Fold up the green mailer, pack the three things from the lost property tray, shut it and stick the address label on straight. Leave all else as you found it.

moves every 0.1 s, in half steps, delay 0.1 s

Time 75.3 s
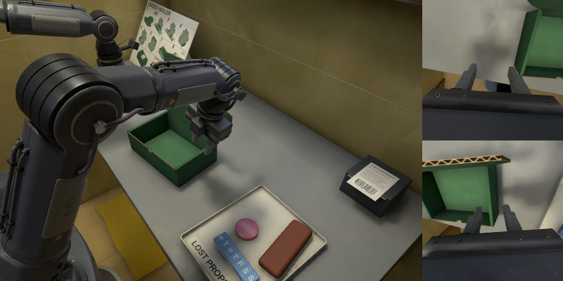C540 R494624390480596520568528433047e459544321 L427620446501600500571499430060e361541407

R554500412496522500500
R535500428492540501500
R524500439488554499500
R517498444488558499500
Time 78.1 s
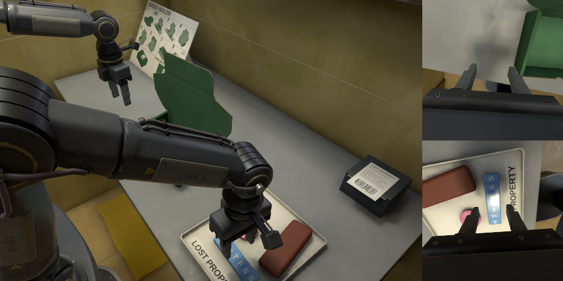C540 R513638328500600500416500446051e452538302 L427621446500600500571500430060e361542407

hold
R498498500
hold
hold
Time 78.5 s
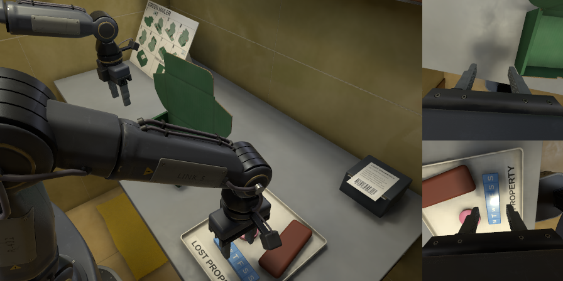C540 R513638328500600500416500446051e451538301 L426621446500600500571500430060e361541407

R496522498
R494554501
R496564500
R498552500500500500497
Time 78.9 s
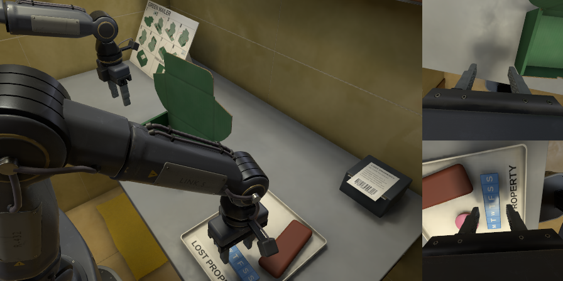C540 R512645329500600499416500446051e453539304 L426621446500600500571500430060e361541407

R498534498
R498514498
R498502498 L498498500
R498500500502500500497
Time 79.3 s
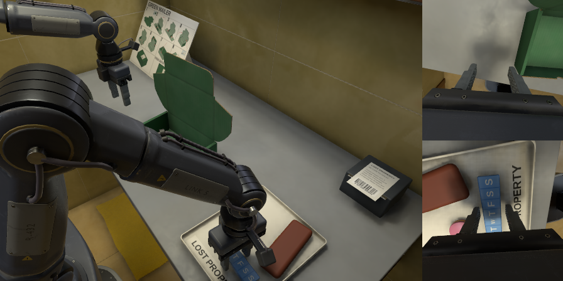C540 R512651328500600499416500446048e457541309 L426621446500600500571500430060e361541407

hold
R500498500500500500497
hold
R498498498500500500497
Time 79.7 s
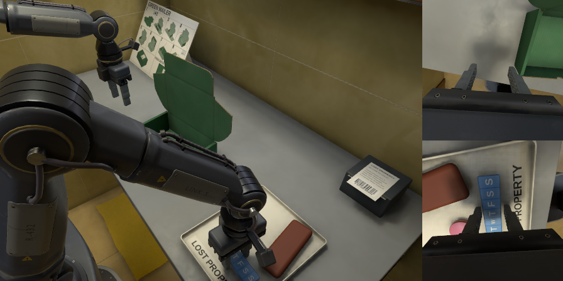C540 R512651329500600500416500446042e457541309 L426621446500600500571500430060e361542407

hold
R498498498500500500497
hold
R498500500500500500497
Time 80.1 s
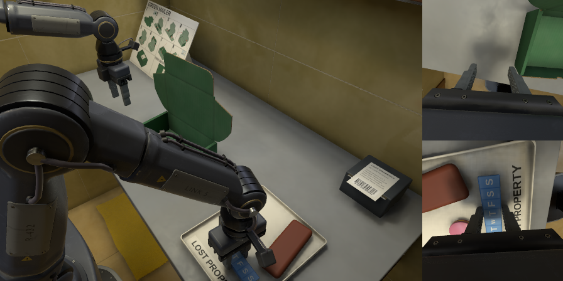C540 R512651328500600500416500445036e457541308 L426621446500600500571500430060e361542407

hold
R498500500500500500497
R500490500
R500448500
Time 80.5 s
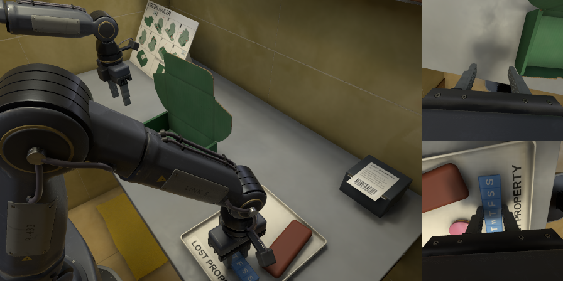C540 R512651329500600500416500445033e457541309 L426621446500600500571500430060e361542407

R498402500
R496388502
R495404509500498500500
R494430521498484500500
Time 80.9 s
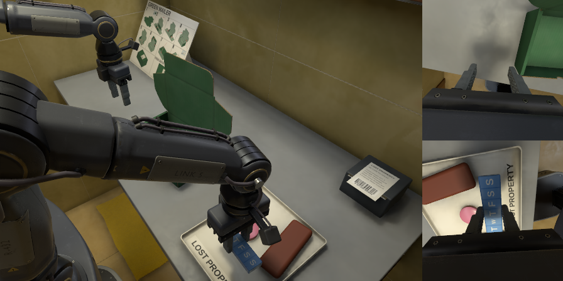C540 R512633329500600500416500445033e450538300 L426621446500600500571500430060e361542407

R493454531498468500500
R492472537498454500500
R490484541498444500500
R487490550498438500500e503500530
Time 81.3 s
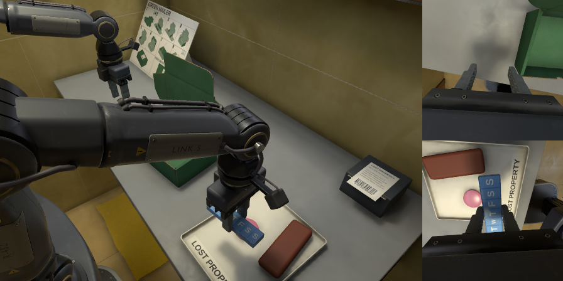C540 R511624336500600499433499426033e448537297 L426621446500600500571500430060e361542407

R487496553498438500500
R487498557498438500500
R487498555498438500500
R487498557500438500500
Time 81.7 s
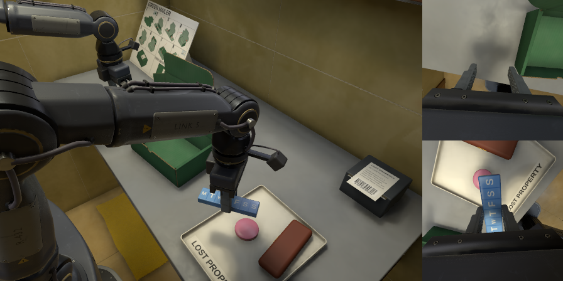C540 R508623348501600497473498404033e449537303 L426621446500600500571500430060e361542407

R487498555500438500500
R487498555498438500500
R485496556498438500500
R485498552498440500500
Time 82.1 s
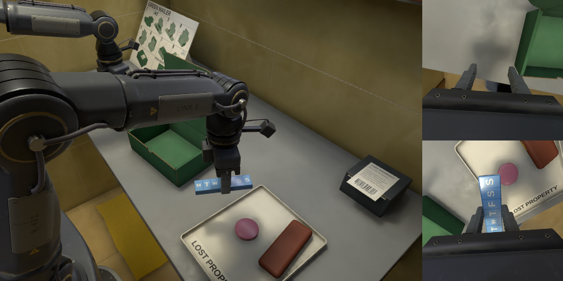C540 R506623360502600497519496402033e451538310 L426621446500600500571500430060e361541407

R483498550498440500500
R481498550498438500500
R477500552500442500500
R467500570500460500500
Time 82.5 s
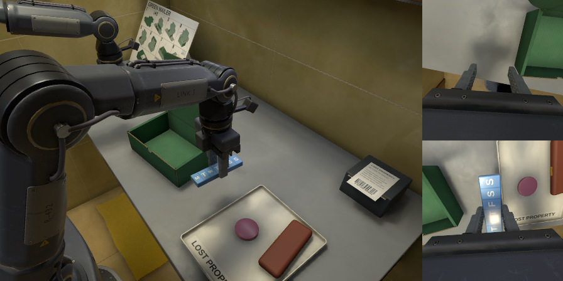C540 R502623371503600496560495420033e453540315 L426621446500600500571500430060e361541407

R452502587500480500500
R437504600500492500500
R429508595
R433510581
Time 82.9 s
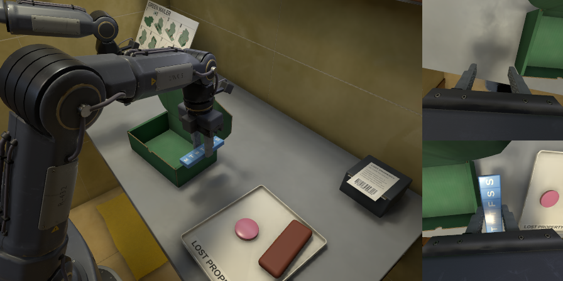C540 R492624390504600496571495430033e452542326 L426621446500600500571500430060e361541407

R444514568
R464526544
R480536522
R491528507
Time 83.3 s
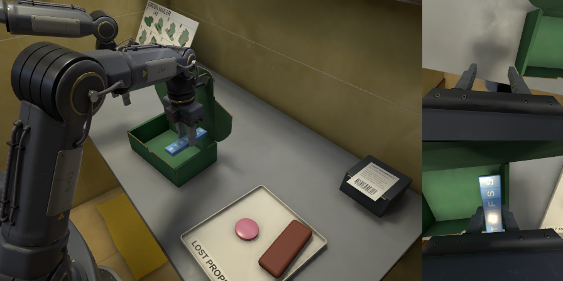C540 R482629403504600496571495430033e449545336 L426621446500600500571500430060e361541407

hold
hold
hold
hold
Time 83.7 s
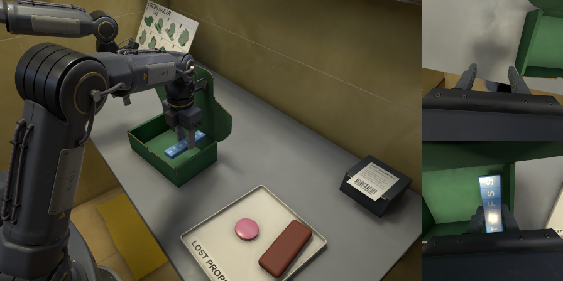C540 R481631403504600496571495430033e449546338 L426621446500600500571500430060e361541407

hold
R502498498
hold
hold
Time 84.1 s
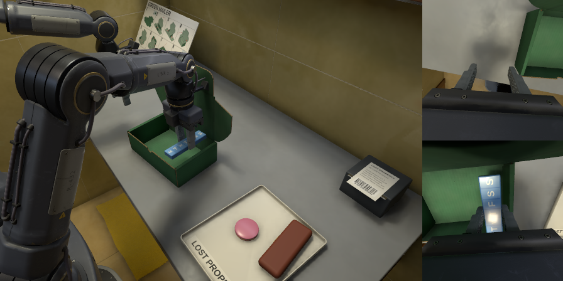C540 R481631403504600497571495430033e449546338 L426621446500600500571500430060e361541407

hold
R502538496
R506576495
R506586497e507522535
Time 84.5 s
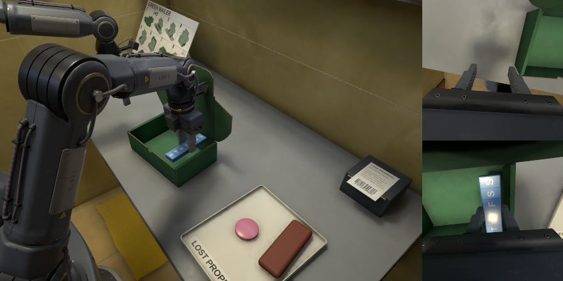C540 R482637403504600496571495430033e450546338 L426621446500600500571500430060e361541407

R502572500
R500550502
R504530504500500500508
R504512504
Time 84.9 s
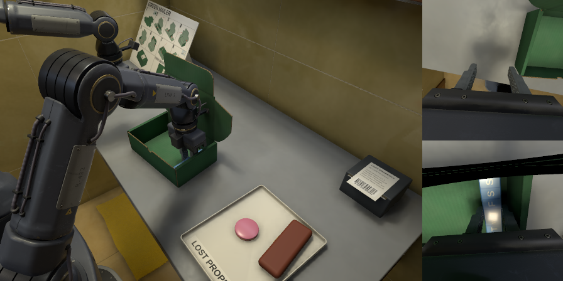C540 R483650403504600496571495430033e451551345 L426621446500600500571500430060e361541407

hold
hold
R500490498
R498448498
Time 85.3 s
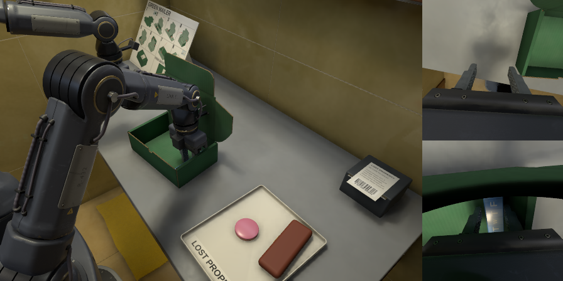C540 R483652404504600496571495430041e452552346 L426621446500600500571500430060e361541407

R496402500
R496376500
R505380491500500500526
R536424460
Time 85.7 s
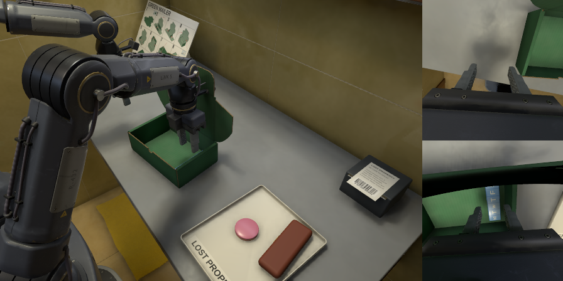C540 R483631404504600497571495430041e450547340 L426621446500600500571500430060e361541407

R567470423
R585496403
R589498401
R585498405
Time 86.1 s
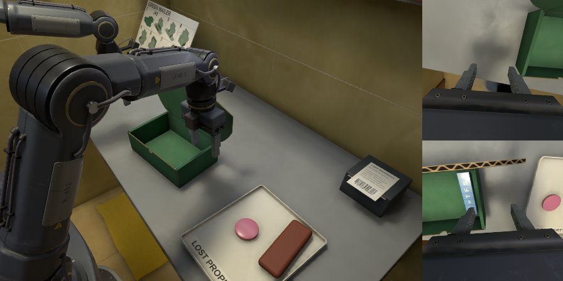C540 R497625389504600497571495430067e453543329 L426621446500600500571500430060e361541407

R589498403
R589498407502498502500
R591498407
R589498407502496502500
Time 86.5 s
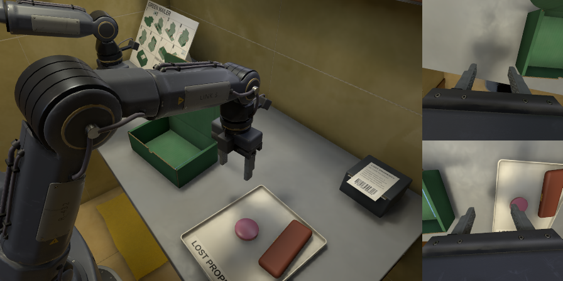C540 R516624369502600498572497430067e459543320 L426621446500600500571500430060e361541407

R590498411502496502500
R586500415502498502500
R582506418502498502500
R568518429
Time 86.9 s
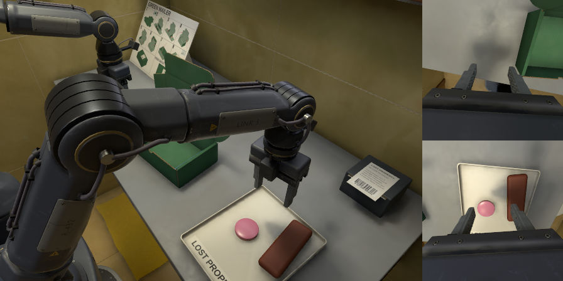C540 R535625350501600499573499432067e467546314 L426621446500600500571500430060e361541407

R551534447500498500500
R531554469500498500500
R518564482
R505544491
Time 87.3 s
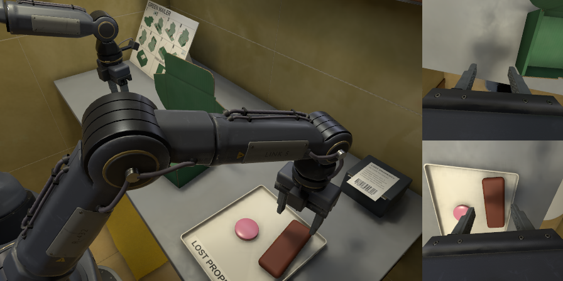C540 R545634340499600500574500433067e475552313 L426621446500600500571500430060e361541407

hold
hold
hold
hold
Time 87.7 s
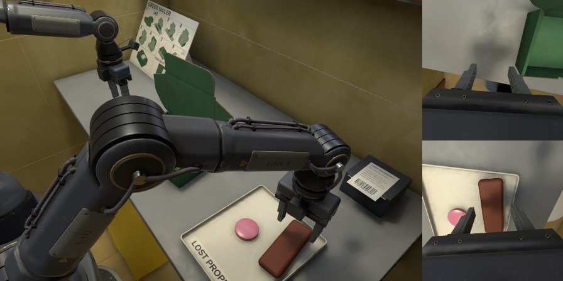C540 R546638339500600500574500433067e476553314 L426621446500600500571500430060e361541407

hold
R498498500
R496498502
hold
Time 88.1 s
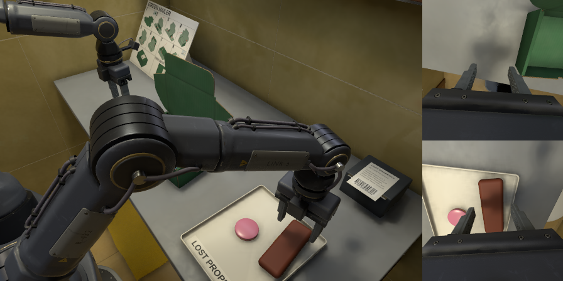C540 R546638340500600500574500433067e476553314 L426621446500600500571500430060e361541407

hold
hold
R502498502500502500500
R504498504500504500500
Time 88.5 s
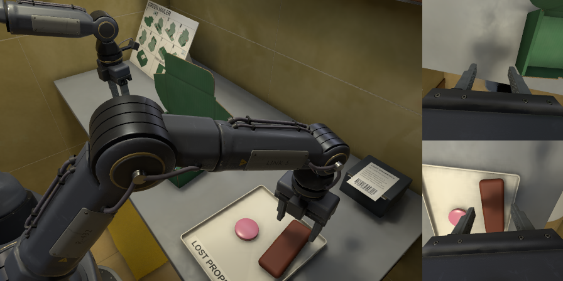C540 R546638340500600500574500433067e476553314 L426621446500600500571500430060e361541407

hold
hold
R498498500
hold
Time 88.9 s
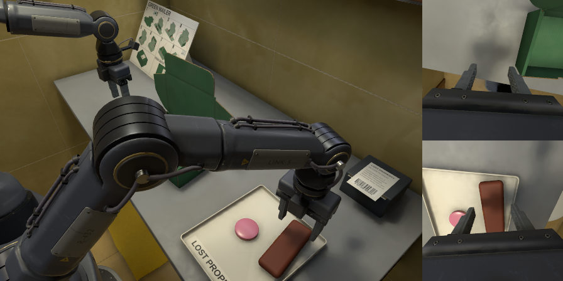C540 R547638340500600500573500431067e477554315 L426621446500600500571500430060e361541407

R498504500
R498530498
R500556498e513516515
R500560498e516518517
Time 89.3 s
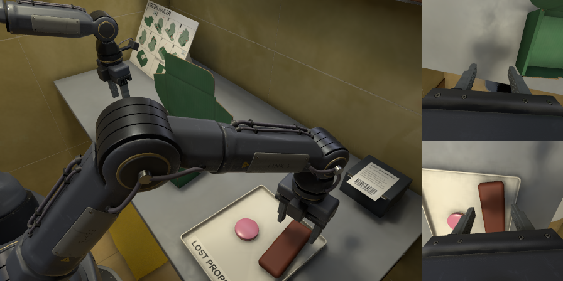C540 R547642340500600500573500431067e478554315 L426621446500600500571500430060e361541407

R498548498500502500497
R498528498
R498514498
hold
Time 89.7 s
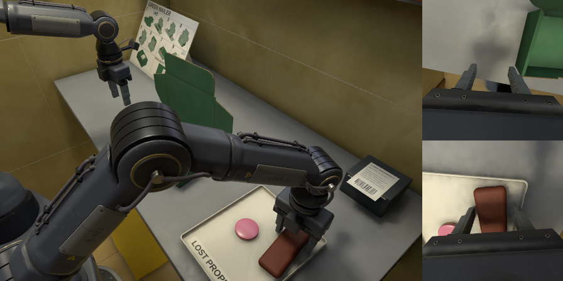C540 R547651340500600500572500431067e480558318 L426621446500600500571500430060e361541407

R498498500500500498497
hold
R498498498500500500497
R498498498
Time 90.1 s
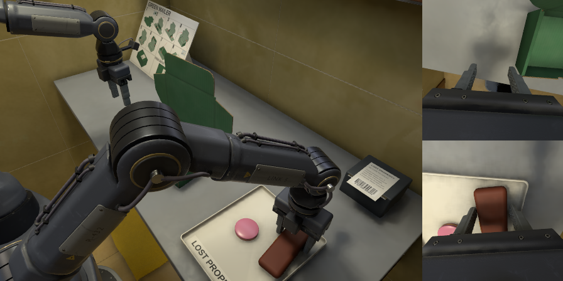C540 R547651341500600500572500431059e480557318 L426621446500600500571500430060e361541407

R498498500500500500497
R498498500
R498498498500500500497
hold
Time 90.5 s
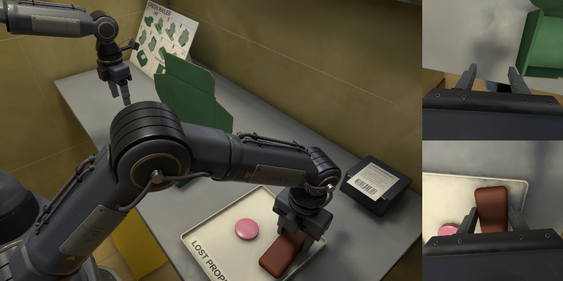C540 R547651340500600500572500431055e480558318 L426621446500600500571500430060e361541407

R498498498500500500497
hold
R498490500
R500446500
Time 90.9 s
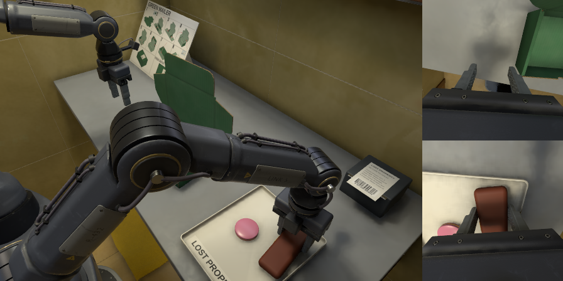C540 R547651340500600500572500431055e480557318 L426621446500600500571500430060e361541407

R498398500
R492384503
R487400509500496500500
R477430516500482500500
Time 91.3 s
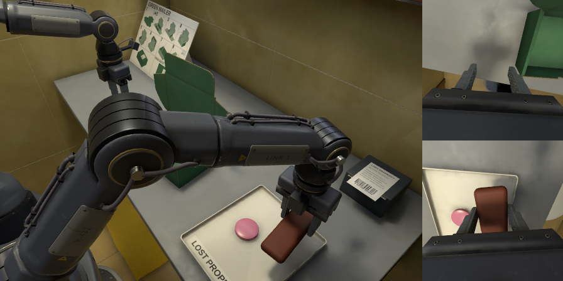C540 R546632341500600500572500431055e476553315 L426621446500600500571500430060e361541407

R468452525500466500500
R455472534500450500500
R446484543500440500500
R440492548500438502500
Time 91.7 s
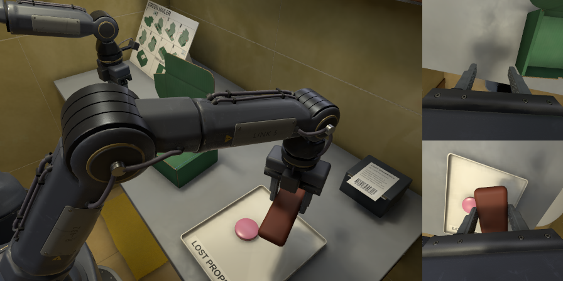C540 R539624347500600500589500454055e471549313 L426621446500600500571500430060e361541407

R436496548500438502500
R436498546500438500500
R436496548500438500500
R439496550500438500500
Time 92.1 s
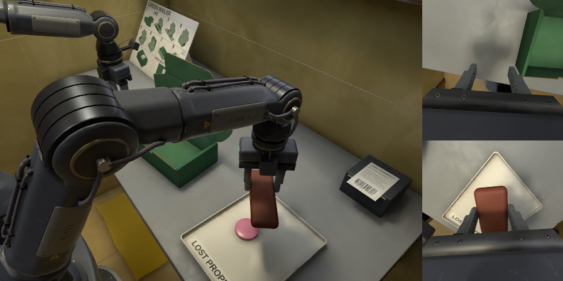C540 R526623357500600500600500499055e466545311 L426621446500600500571500430060e361541407

R438496548500438500500
R438498548500438500500
R437498550500436500500
R437498552500438502500
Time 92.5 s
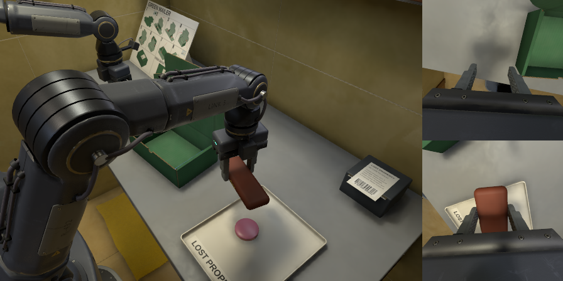C540 R513623368500600500590500544055e463544311 L426621446500600500571500430060e361541407

R435498554500444502500
R426500563500466500500
R413500577
R404502588
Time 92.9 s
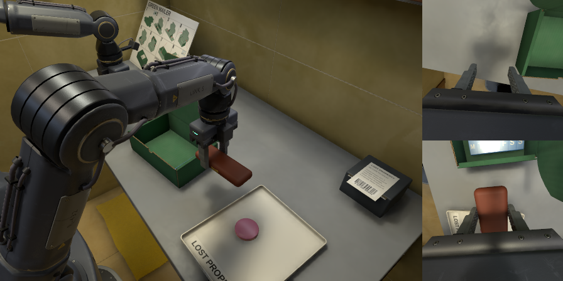C540 R498623381500600500571500571055e462543314 L426621446500600500571500430060e361541407

R406502587502500500500e477504558
R406502585
R406502585
R408504585
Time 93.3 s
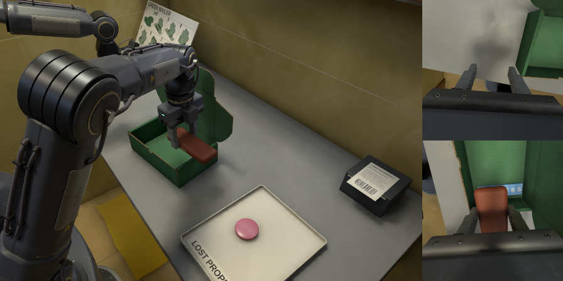C540 R478624400500600500570500571055e457544326 L426621446500600500571500430060e361541407

R408504585
R421506574
R436510560
R455524538
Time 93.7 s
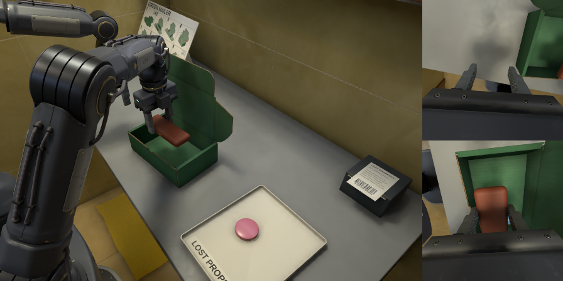C540 R460625417500600500571500571055e451548340 L426621446500600500571500430060e361541407

R474536521
R491528507
R498508500500500500500
hold
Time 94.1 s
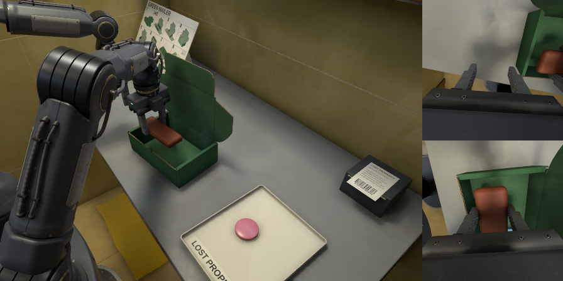C540 R455631422500600500570500571055e449551346 L426621446500600500571500430060e361541407

hold
hold
hold
R502498496
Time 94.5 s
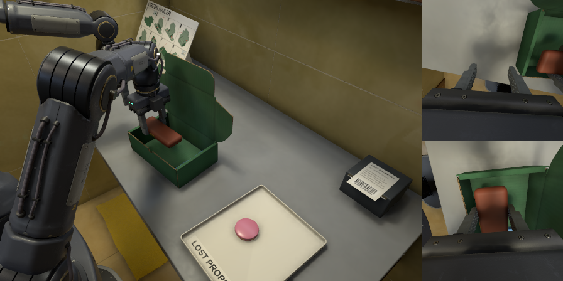C540 R455631422500600500571500571055e449551346 L426621446500600500571500430060e361541407

hold
hold
hold
R504534496
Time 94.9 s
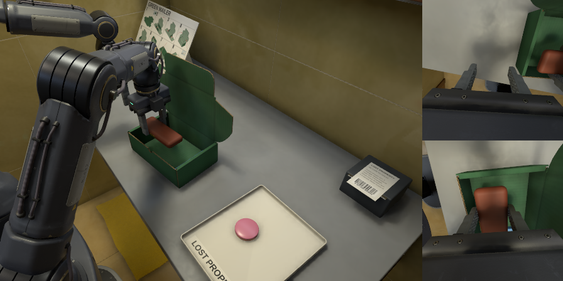C540 R456631421500600500571500571055e449551346 L426621446500600500571500430060e361541407

R505570493
R503586494
R502576496
R500554496
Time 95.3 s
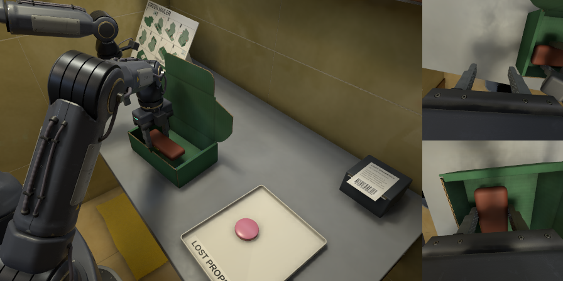C540 R456645421500600500570500571055e451554349 L426621446500600500571500430060e361541407

R498534498500500500507
R498512498
R500502498
hold
